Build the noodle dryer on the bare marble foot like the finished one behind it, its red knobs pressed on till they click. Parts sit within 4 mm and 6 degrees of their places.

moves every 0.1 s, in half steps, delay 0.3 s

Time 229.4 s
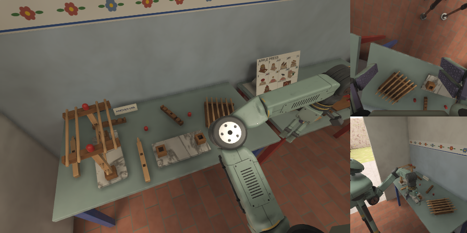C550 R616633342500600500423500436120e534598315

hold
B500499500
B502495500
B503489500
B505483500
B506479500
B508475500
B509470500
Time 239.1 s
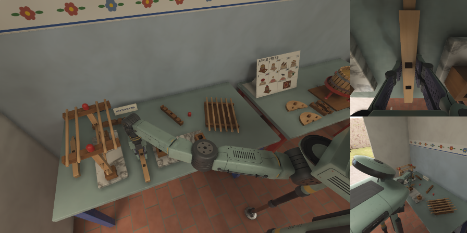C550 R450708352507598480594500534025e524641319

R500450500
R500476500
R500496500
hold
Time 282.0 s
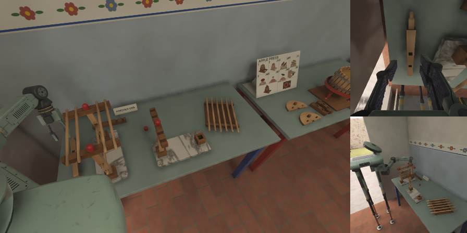C550 R345688369518591463590500545050e341623302

hold
R500498500
hold
hold
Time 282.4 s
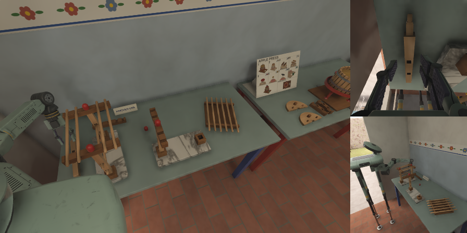C550 R345693369519591462589500545050e341626303

R500498500
R500496500
hold
hold
hold
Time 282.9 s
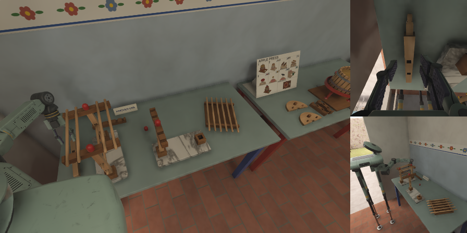C550 R345693369519591463589500545050e341626302

R501524502
R501548502
R501556502
R501552502
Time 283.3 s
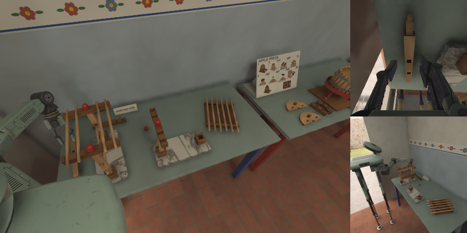C550 R345695369519591463589500545050e340627303

R501540502
R500528500
R498514501
hold
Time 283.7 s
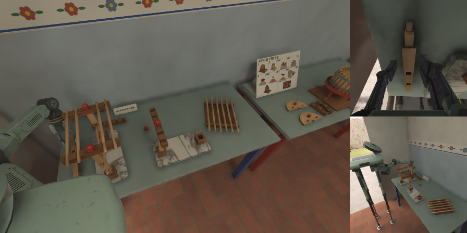C550 R346706369519591462589500545050e340633304

R500500500
R500500500500500500465
hold
hold
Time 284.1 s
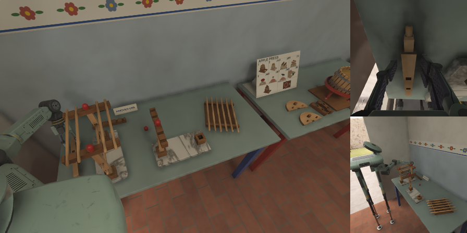C550 R345707369519591462589500545050e340633304

hold
hold
hold
hold
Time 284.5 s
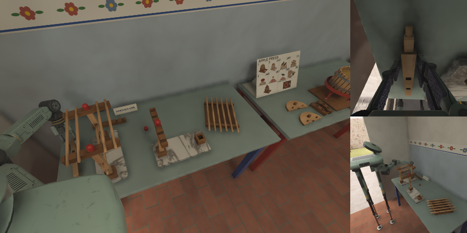C550 R345707369519591462589500545026e340633304

hold
R500496500
R500478500
R500456500
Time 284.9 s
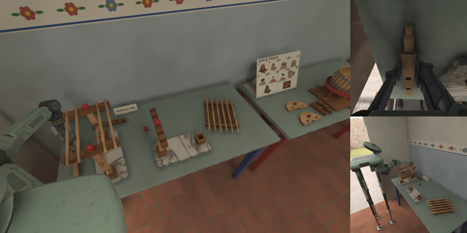C550 R345707369519591462589500545025e340633304

R500442500
R502442499
R500462500
hold
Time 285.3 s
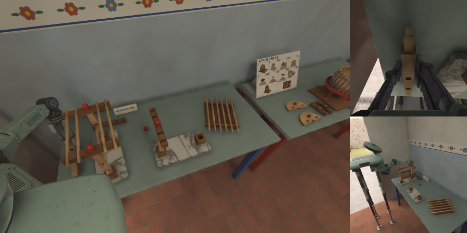C550 R345701369519591463589500545025e340631304

hold
hold
R504462503504508503500
R508422503511516503500
